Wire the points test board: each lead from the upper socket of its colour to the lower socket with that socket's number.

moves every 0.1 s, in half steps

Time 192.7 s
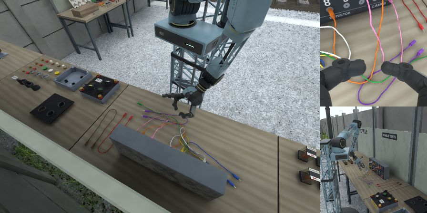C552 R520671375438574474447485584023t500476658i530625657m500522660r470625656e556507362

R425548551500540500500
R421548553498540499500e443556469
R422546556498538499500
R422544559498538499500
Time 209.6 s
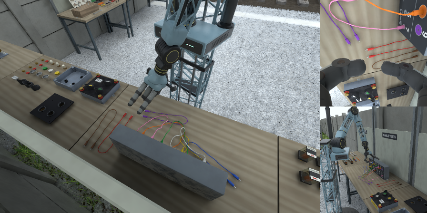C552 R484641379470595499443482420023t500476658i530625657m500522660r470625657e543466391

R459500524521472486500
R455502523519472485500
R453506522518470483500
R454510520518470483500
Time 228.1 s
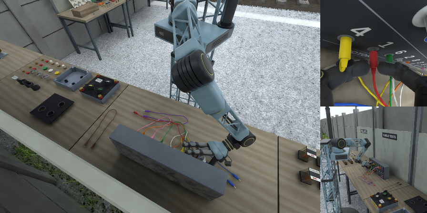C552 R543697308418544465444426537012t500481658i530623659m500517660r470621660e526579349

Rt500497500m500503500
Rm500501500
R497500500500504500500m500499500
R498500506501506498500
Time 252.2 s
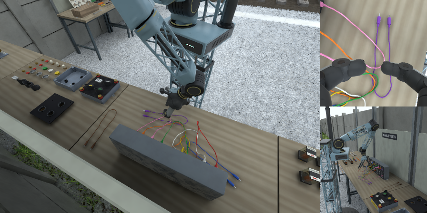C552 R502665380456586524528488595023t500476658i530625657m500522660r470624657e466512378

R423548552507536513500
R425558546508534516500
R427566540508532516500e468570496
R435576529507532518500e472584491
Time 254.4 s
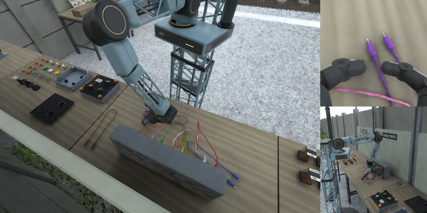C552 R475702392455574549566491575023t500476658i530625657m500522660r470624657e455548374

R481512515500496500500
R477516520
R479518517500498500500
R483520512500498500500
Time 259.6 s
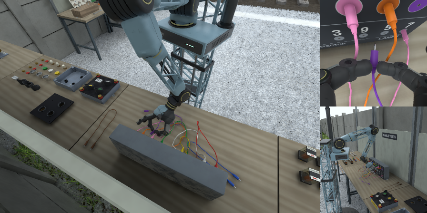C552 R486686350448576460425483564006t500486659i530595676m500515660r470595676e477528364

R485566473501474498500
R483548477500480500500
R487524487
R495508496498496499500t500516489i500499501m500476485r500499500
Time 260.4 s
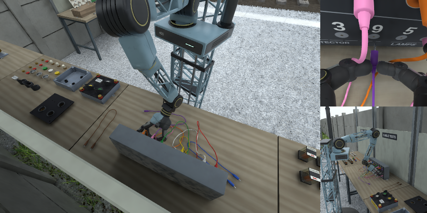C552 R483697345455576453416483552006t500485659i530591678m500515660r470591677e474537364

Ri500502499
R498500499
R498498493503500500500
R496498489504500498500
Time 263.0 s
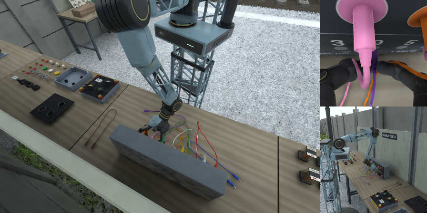C552 R481696341455577456418483554006t500486659i530594676m500515661r470595676e474534364

Rt500503496i500519489m500491494r500520489
Rt500496499i500523486m500501499r500522487
Rt500495499i500521486m500502499r500520486
Rt500495500i500518486m500503500r500518486
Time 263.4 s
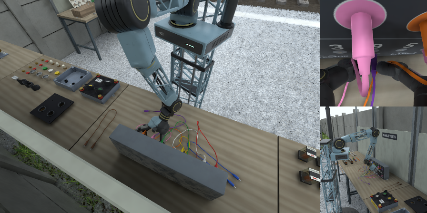C552 R480696339454577456418483555008t500484657i530616664m500515659r470614665e474534364

Rt500495500i500510492m500503500r500515488
Ri500504496m500503500r500506495
hold
R500502503t500499501i500499501m500501501r500498502
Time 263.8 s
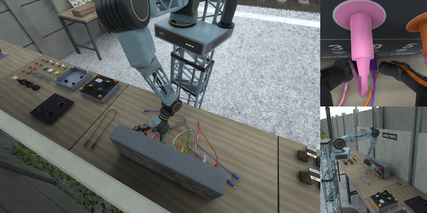C552 R480696340454577456418483555016t500479657i530625657m500518660r470625657e474534364

R502504507r500501499
R501508511
R502510514t500502500m500499500r500501499
R500514513t500505500m500495500
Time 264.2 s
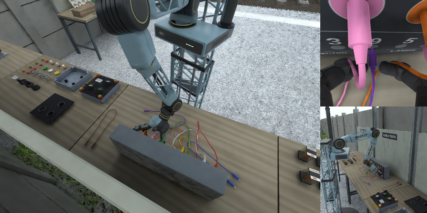C552 R480698342454577456418483555016t500479658i530625657m500518660r470624658e474536364

R501516508t500505500
R499510504t500505500m500495500
Rt500504500m500495500
Rt500501500m500495500
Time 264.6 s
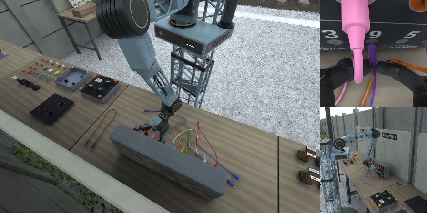C552 R480700343454577456418483555006t500484658i530625657m500513660r470623658e474538364

Rt500499499m500499499
Rt500507496i500498502m500488493r500499501
Rt500514492i500494505m500479486r500496504
Rt500518489i500491507m500473481r500492507
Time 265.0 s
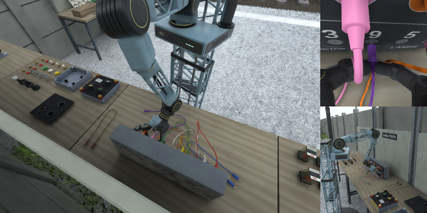C552 R480700343454577456418483555002t500485658i530623659m500510659r470622659e474538364

R498500499i500492507r500491507
R496502495t500517489i500492506r500492506
R494502491i500492506r500492506
R491502488i500492505m500475483r500492505
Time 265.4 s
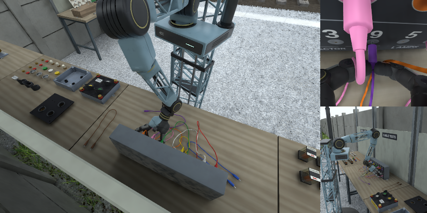C552 R480700343454577456418483555000t500486656i530613667m500509658r470613667e474538364

R491502486i500492505r500492505
R488502483i500493505r500496503
R486502479i500492504r500494503
R485502476t500516491i500495503
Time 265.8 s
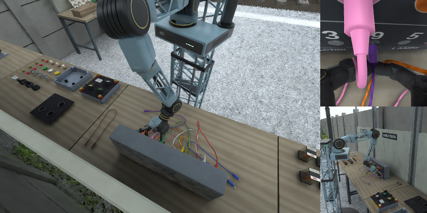C552 R480701342454577456418483555000t500486656i530604672m500509658r470608670e474539364

R482500474i500500499r500499500
R482500474i500498501r500505497
hold
Ri500495502
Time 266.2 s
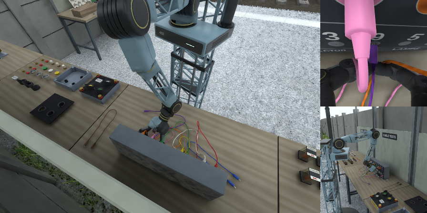C552 R480701342454577456418483555000t500487655i530601674m500509657r470604673e474539364

hold
hold
R488498483500500500500i500498501m500475485
R490496490t500511495i500506497m500482490r500505496
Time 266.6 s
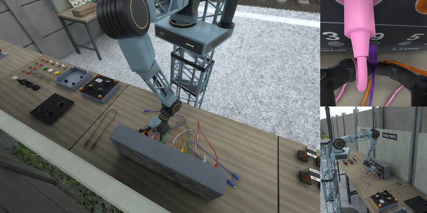C552 R480701342454577455418483554000t500487656i530597675m500509657r470607671e473539364

R492496494t500502499i500519489m500496498r500510493
R495494496t500495502i500521487m500507502r500516487
R497496498t500494502i500519487m500508502r500517486
R499498502t500494502i500513489m500508502
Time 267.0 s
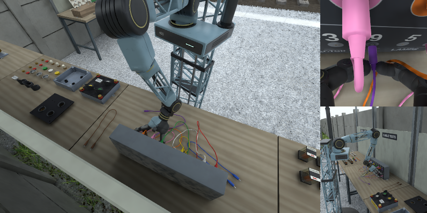C552 R480700342454577455418483555009t500483657i530618662m500515659r470618663e473538364

Rt500495502m500506502r500508493
Ri500505496m500502501r500503497
Rr500503497
Rm500499500r500505496
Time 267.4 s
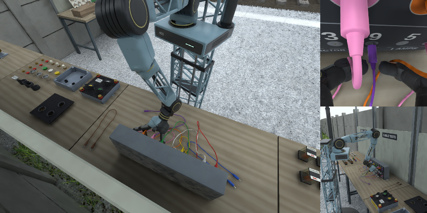C552 R480700342454577455418483555016t500479658i530625656m500518660r470619662e473538364

Rr500503497
Rm500499500
Rt500501500r500505496
Rr500505496
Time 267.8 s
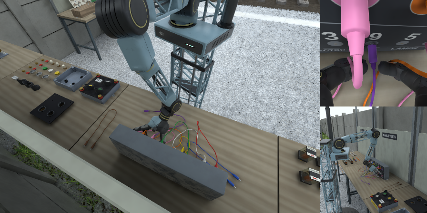C552 R480700342454577455418483555015t500479658i530625657m500517660r470620661e473538364

R500498500t500502500m500498500
Rt500505500m500495500r500503497
R499498502t500505500m500495500
Rt500505500m500495500
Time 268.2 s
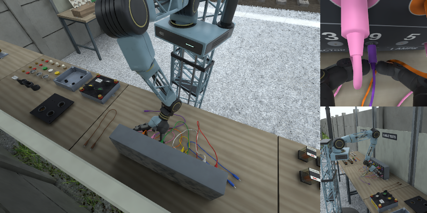C552 R480699342454577455418483555007t500483658i530625657m500513660r470624657e473538364

Rt500505500m500495500
R500500500t500500499m500499499
Rt500507495i500498502m500488493r500497503
R500500500t500513491i500494505m500478486r500493506
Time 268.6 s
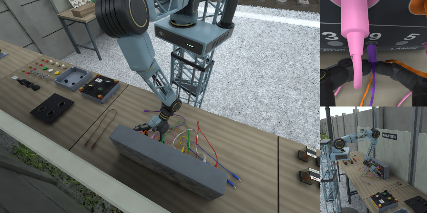C552 R480700342454577455418483555002t500485658i530624658m500510659r470624658e473538364

Rt500518488i500491507m500472480
Ri500492507m500474482r500492506
Ri500492506r500492506
Ri500492506r500492506
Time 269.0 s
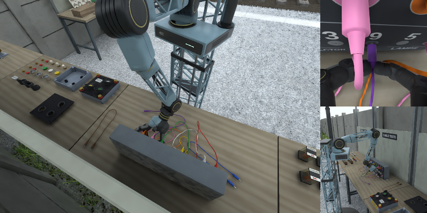C552 R480700342454577455418483554000t500486657i530614666m500508659r470614665e473538364

Rt500517489i500492506r500492505
R498498499i500492505r500492505
Ri500494504r500492505
Ri500498501r500492505
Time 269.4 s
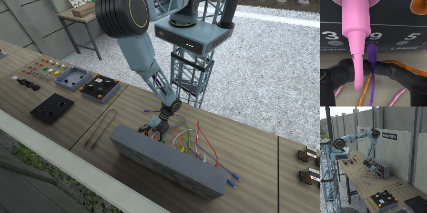C552 R480700342454577455418483554000t500486657i530605672m500508659r470606671e473538364

Ri500497502r500492505
R496500495
R495504494
R493504490i500499500r500498501
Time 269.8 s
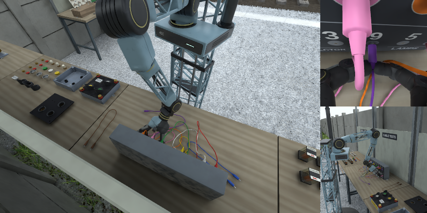C552 R480700342454577455418483554000t500486657i530603673m500509658r470600674e473538364

R491504486
R488502483
R487502480t500517491i500497501
R485502476
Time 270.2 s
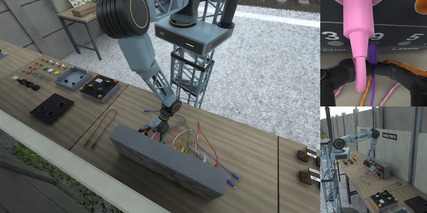C552 R480701342454577455418483554000t500486656i530601673m500509658r470601674e473538364

R484502475i500495502
R484502475i500495502
hold
hold
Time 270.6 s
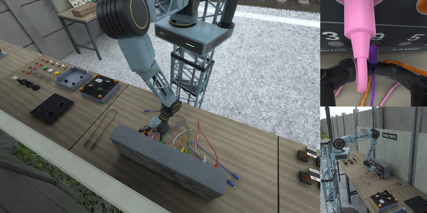C552 R480701341454577455418483554000t500487655i530596675m500509657r470601674e473539364

R486498482t500516492m500475485
R490496490t500511495i500506497m500482490r500505497
R492496494t500502499i500517491m500496498r500514491
R495496496t500495502i500522487m500507502r500523484
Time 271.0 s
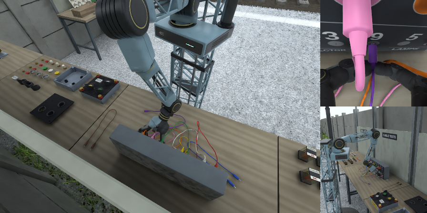C552 R480700342454577455418483554001t500486656i530606671m500510658r470608670e473539364

R497496498t500494502i500522485m500509502r500521484
R497498500t500494502m500509502r500514489
Rt500495502i500509493r500505496
R500500503m500501501r500504496
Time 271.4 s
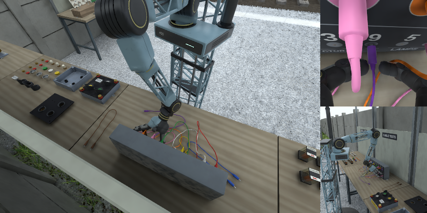C552 R480700342454577455418483555015t500480658i530624658m500519660r470624658e473538364

R502500501m500499500r500502498
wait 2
Rt500501500
Ri500502498
hold
Rt500501500
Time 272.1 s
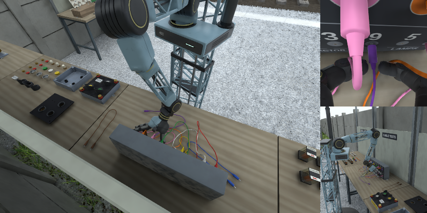C552 R480700342454577455418483555014t500480658i530623659m500517660r470625656e473538364

Rt500501500
R499500502t500504500i500502498m500496500
Rt500505500m500495500
Rt500505500m500495500
R502500501t500504500m500495500
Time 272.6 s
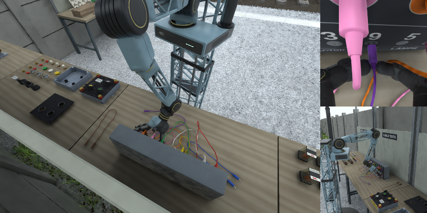C552 R480700342454577455418483555006t500484658i530622659m500513660r470625656e473538364

Rt500499500m500495500
Rt500502498i500502498m500495498r500499501
Rt500507495i500499501m500488493r500494505
Rt500512494i500494505m500484490r500493506
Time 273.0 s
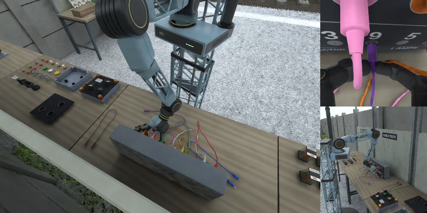C552 R480700342454577455418483555001t500485657i530621661m500509659r470622659e473538364

Rt500511494i500492507r500493506
Rt500511494i500491507m500483490r500492506
Rt500513493i500492506m500481488r500492506
R498500499t500514492i500495504m500478486r500492506
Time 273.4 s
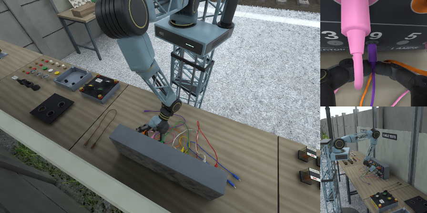C552 R480700342454577455418483554000t500486657i530610669m500509659r470613666e473538364

Rt500516490i500497502m500476483r500492505
Rt500517490m500474482r500492505
Rr500492505
Ri500499501r500492505
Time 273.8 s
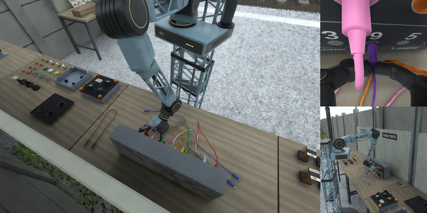C552 R480700342454577455418483554000t500487657i530608670m500509659r470605672e473538364

R497500498r500493504
R494504495
R492504491
R491504488
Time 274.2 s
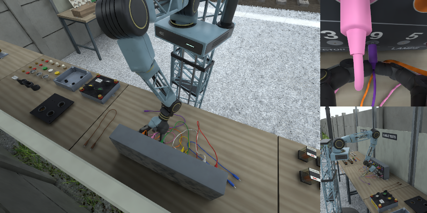C552 R480701342454577455418483554000t500487656i530606672m500509659r470600674e473539364

R489504484
R487504480
R486502479
R484502475
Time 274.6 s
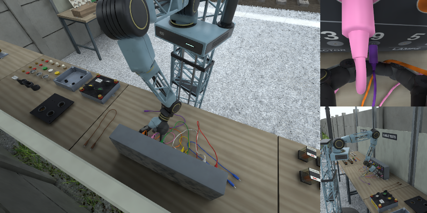C552 R480701341454577455418483554000t500488655i530606672m500509658r470600674e473539364

R482502474
hold
hold
hold
R490498487t500513494i500504497m500478487r500501499
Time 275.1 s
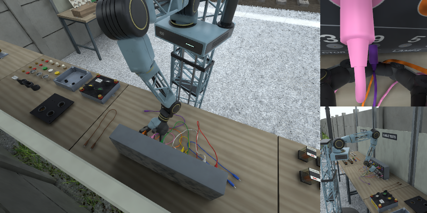C552 R479701341454577455418483554000t500488655i530606672m500509657r470600675e473539364

R493496492t500505498i500510493m500489494r500511493
R494496495t500496502i500517487m500503501r500516490
R497496498t500493503m500508503r500519488
R498496499t500493503i500512490m500509503r500518486
